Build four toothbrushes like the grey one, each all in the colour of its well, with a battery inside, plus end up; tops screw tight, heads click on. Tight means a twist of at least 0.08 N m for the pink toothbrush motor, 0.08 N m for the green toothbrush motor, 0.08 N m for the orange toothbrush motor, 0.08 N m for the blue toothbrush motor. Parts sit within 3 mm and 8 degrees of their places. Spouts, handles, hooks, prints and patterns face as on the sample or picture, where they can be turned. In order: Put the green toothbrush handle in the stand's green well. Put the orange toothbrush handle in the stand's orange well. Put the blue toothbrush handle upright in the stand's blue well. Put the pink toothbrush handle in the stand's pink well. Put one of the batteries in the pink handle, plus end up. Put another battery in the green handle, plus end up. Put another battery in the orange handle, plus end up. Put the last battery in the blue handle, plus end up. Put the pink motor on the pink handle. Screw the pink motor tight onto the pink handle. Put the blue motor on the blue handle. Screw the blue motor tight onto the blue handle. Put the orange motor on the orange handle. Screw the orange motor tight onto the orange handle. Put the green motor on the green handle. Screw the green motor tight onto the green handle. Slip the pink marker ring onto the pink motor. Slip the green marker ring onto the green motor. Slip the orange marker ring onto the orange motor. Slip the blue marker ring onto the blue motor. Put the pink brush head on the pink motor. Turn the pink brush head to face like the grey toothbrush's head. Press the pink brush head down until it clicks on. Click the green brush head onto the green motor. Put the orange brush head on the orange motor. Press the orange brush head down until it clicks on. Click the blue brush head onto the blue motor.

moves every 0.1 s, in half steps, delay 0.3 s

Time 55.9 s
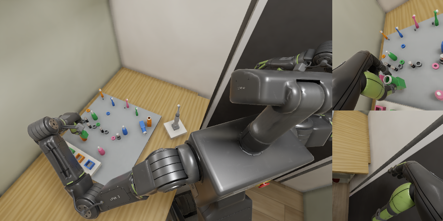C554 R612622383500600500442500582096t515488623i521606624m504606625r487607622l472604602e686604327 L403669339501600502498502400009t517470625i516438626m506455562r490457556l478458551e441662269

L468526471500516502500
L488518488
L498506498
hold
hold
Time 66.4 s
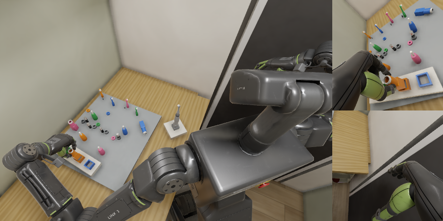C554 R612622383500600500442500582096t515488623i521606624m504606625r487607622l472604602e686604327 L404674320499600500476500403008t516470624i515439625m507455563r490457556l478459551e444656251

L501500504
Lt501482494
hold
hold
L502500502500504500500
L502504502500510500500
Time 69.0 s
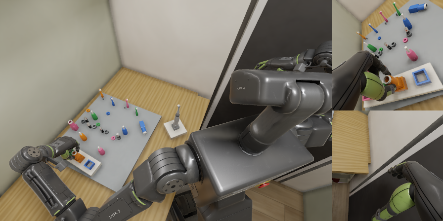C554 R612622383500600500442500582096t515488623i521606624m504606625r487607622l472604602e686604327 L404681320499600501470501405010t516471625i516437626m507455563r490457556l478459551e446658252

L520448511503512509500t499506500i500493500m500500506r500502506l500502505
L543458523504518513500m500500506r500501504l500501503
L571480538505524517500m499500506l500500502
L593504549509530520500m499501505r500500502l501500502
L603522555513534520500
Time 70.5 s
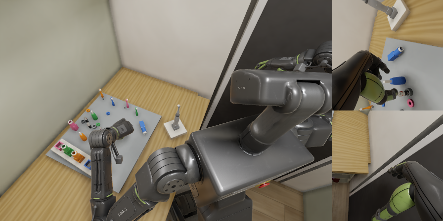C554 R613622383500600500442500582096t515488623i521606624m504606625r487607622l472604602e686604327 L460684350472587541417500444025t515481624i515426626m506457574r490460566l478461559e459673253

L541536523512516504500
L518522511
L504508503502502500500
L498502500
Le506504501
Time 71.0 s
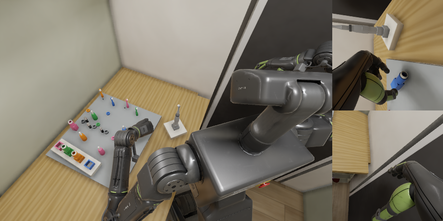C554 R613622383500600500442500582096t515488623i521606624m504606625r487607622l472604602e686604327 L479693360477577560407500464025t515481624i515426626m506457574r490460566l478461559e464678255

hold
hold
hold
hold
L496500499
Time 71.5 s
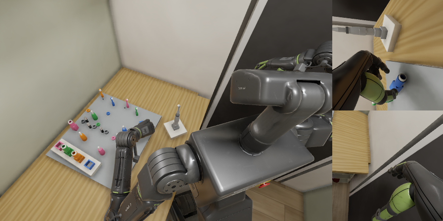C554 R613622383500600500442500582096t515488623i521606624m504606625r487607622l472604602e686604327 L479693360477577560407500464025t515481624i515426626m506457574r490460566l478461559e465678255

hold
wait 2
L498516500t500495500i500507500
L498532500500502500500
L500538500t500495500i500507500
L500532500t500495500i500507500
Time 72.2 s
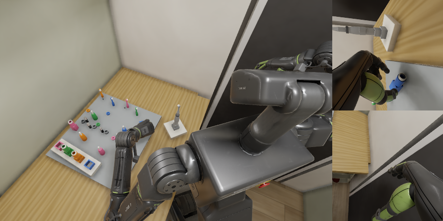C554 R613622383500600500442500582096t515488623i521606624m504606625r487607622l472604602e686604327 L478695360477577560407500464024t515480624i515427626m506457574r490460566l478461559e466678255

L500518500t500496500i500507500
Lt500496500i500508500
L498500502t500495500i501508499
Lt500499500i500504499
Lt500493498i501508497r500500499
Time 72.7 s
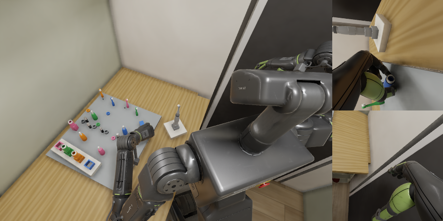C554 R613622383500600500442500582096t515488623i521606624m504606625r487607622l472604602e686604327 L478701360477577560406500465011t515473625i515438626m506456574r490460566l478461559e467679253

Lt501486496i502514495m500500497r500500497l501499498
Lt502483495i503515495
Lt501489497i501509497r500500497l501499497
Lt501492498i501508498m500500497r500500497
Lm500500497r500500497l500500498
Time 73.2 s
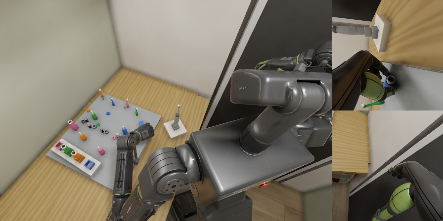C554 R613622383500600500442500582096t515488623i521606624m504606625r487607622l472604602e686604327 L478701360477577560406500465009t515472624i516440626m506456572r490459564l479460558e467679253

L500494500498500498500r500500497l500500498
L500466500487494494500t501491498m500500497r500500497l500500498e481502527
L496434499472488487500e459498556
L485414494459474479500m500500497r500499497l500499498e441490580
L474408486449460474500t501490498i502510497m500500497l500499498e434478587
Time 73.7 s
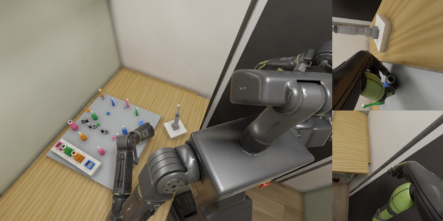C554 R613622383500600500442500582096t515488623i521606624m504606625r487607622l472604602e686604327 L479699360478579557407500464010t515472624i515440626m506456568r490460560l479460554e466679255

L463416478450452468500t501488497i502512496e440472573
L456428473457446467500t501486496i502514495m500500497r499499499l500499499e454472547
L450440468463442464500t501484495i502515494m500499498l500499499e461468514
L445446463469440463500t502482495i503517494r499499499e460458482
L442454460474438461500t502484496i503515495r500499499e475466466
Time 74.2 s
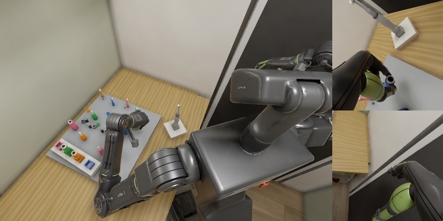C554 R613622384500600500442500582096t515488623i521606624m504606625r487607622l472604602e686604327 L471678354489598513426501433009t515472624i516440626m506456564r490459557l478459552e451673274

L438462456480438462500t501491498i501509497e488470447
L434468455486436461500t501489497i501512496e505486442
L433472451490434462500t501491498i501510497e519502446
L431478449496434463500t502488497i502512496e529506442
L430482446499434465500t501486496i502513495e539512445
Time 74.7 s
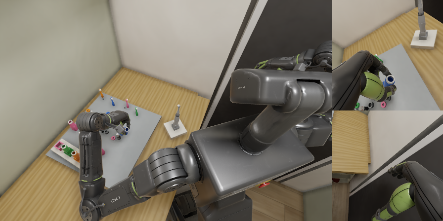C554 R612622383500600500442500582096t515488623i521606624m504606625r487607622l472604602e686603327 L457666342524597495476501403010t515472624i515440626m506455563r490457556l478458551e446665264

L428488442505432466500t502485496i503515495e551526460
L428494442509432469500t502483495i503517494
L429500440511430471500t502481494i503518493
L427508438514430474500
L427524438518430478500
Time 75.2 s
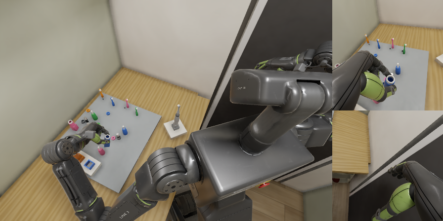C554 R612622383500600500442500582096t515488623i521606624m504606625r487607622l472604602e686604327 L438661328551583522538501407010t515472624i516440626m506455563r490457556l478458551e458671252

L429538440519432481500
L445556453514448488500
L462564470509466493500
L480544487504482499500
L494516499500494500500t502484495i503516494
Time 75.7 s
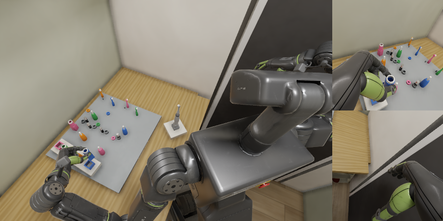C554 R612622383500600500442500582096t515488623i521606624m504606625r487607622l472604602e686604327 L420668313541566563584500445009t515472624i516440626m506455563r490457556l478458551e477681249

L499502504t501486496i502514495
Lt501492498i501508497
L500500502
hold
hold
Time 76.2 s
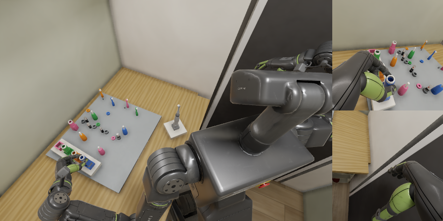C554 R612622383500600500442500582096t515488623i521606624m504606625r487607622l472604602e686604327 L417673312536565567588500452010t515472624i516440626m506455563r490457556l478458551e481683250

L499498504
hold
hold
hold
L500502502
L502506502495498503500
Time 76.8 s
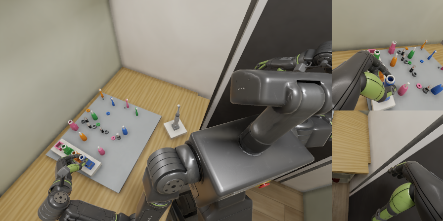C554 R612622383500600500442500582096t515488623i521606624m504606625r487607622l472604602e686604327 L417673312536565567588500452010t515472624i516440625m506455563r490457556l478458551e481683250

L502508502493498505500
L502510502495498503500
L500512502498498502500
L500512502
L498510502
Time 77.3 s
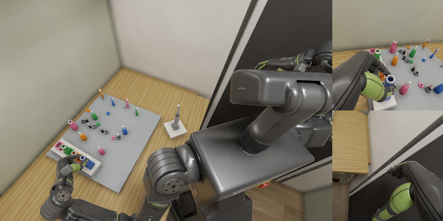C554 R613622383500600500442500582096t515488623i521606624m504606625r487607622l472604602e686604327 L417675312534568565588501453010t515472624i515440625m506455563r490457556l478458551e483684250

L498510502
L500512502
L500512502
L500510502
L500510502
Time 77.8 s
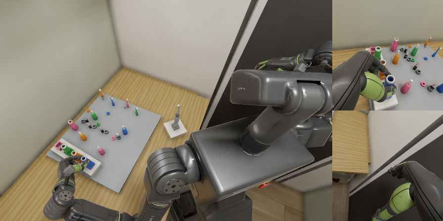C554 R612622383500600500442500582096t515488623i521606624m504606625r487607622l472604602e686604327 L417678312533568565589501454010t515472624i516440625m506455563r490457556l478458551e485684251

L500510502
L500508502
hold
hold
hold
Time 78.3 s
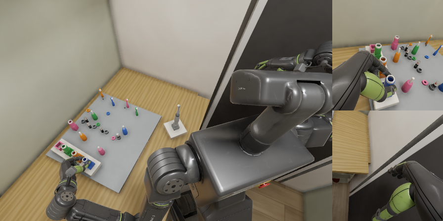C554 R613622383500600500442500582096t515488623i521606624m504606625r487607622l472604602e686604327 L417681312533568565589501454010t515472624i516440625m506455563r490457556l478458551e486685251

Lt501495499i501505499
L498498502t500499500i500501500
Lt500502500i500498500
L500494502t500504500i499496500
L500472502498502502500t500509500i499489500m500500502r500501502l500501501
L497450506493502503500t500509500i500488500m500502504r500501504l501502503
L486444524485504506500t500505500m500501508l501502506
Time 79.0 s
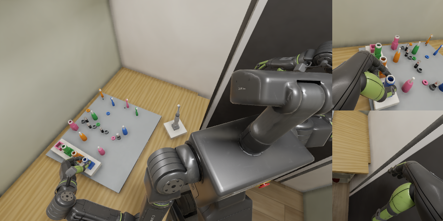C554 R613622383500600500442500582096t515488623i521606624m504606625r487607622l472604602e686604327 L417681312533568565589501454013t515474624i515438626m506455563r490457556l478458551e486685251

L470452548478506511500t500501500m500500506r500501506l500501504
L453472578471508516500i500499500m500500506e400462520
L440492598467508519500m500500504r500501505l500500502
L434504607464510523500r500500502
L434512611464510525500m500500502r500500502
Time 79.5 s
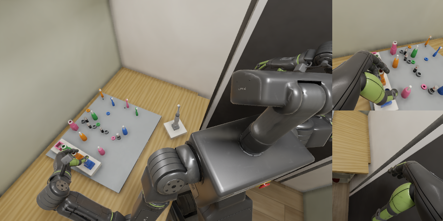C554 R613622383500600500442500582096t515488623i521606624m504606625r487607622l472604602e686604327 L413670319531578554587501450026t515481624i515425626m506456570r490459562l478460556e468678251

L436514611466510525500l501500502
L438516608466510525500
L442518600468508523500
L445520589472508522500l500501501
L456524570479506519500
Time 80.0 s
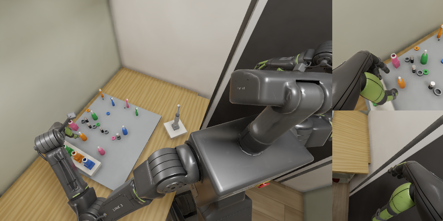C554 R612622383500600500442500582096t515488623i521606624m504606625r487607622l472604602e686604327 L395673347517596523581500442025t515481624i515425626m506456574r490460566l479460559e440659265

L470526550485504516500
L487520528493504509500
L498508512497502504500
hold
hold
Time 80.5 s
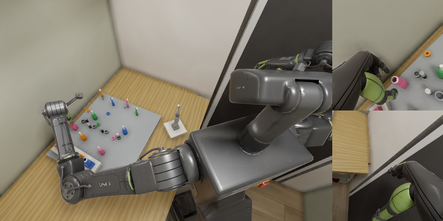C554 R612622384500600500442500582096t515488623i521606624m504606625r487607622l472604602e686604327 L383679364501600500578499437025t515481624i515425626m506456574r490460566l478461560e433651282

hold
hold
L502498500
hold
L502498498
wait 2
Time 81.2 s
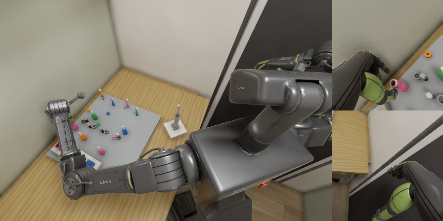C554 R612622384500600500442500582096t515488623i521606624m504606625r487607622l472604602e686604327 L383680365500600500578500437025t515481624i515425626m506456574r490460566l478461560e433651283

L502514498502500500500t500496500i500504500
L500530498t500495500i500506500
L500536498502500500500t500495500i500506500
L500530498t500496500i500506500
L500518498t500496500i500506500
Lt500496500i500506500
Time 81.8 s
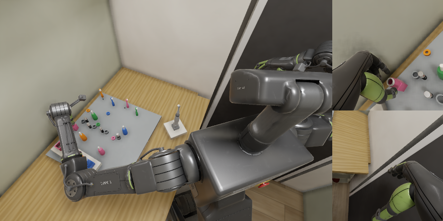C554 R612622383500600500442500582096t515488623i521606624m504606625r487607622l472604602e686604327 L383685365500600501578501437019t515477624i515430626m506456574r490460566l478461560e434654282

L502498500t500496500i500506500
Lt499496500i500507500
Lt500498500i500503500
Lt500494498i501507497m500500499l500500499
Lt501487496i502513495m500500497r500500497l501500497
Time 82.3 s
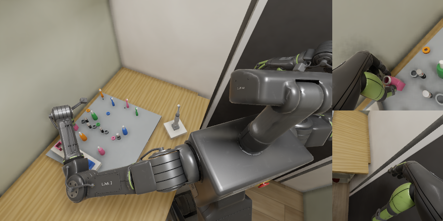C554 R612622384500600500442500582096t515488623i521606624m504606625r487607622l472604602e686604327 L383688365500600502578501437011t515472625i515438626m506456574r490460566l478461560e435655281

Lt502482494i503517493
Li503516494m500500497r500500497l501499497
Li503517494m500500497r500500497l501499497
Lm500500497
Lm500500497r500500497l500500498
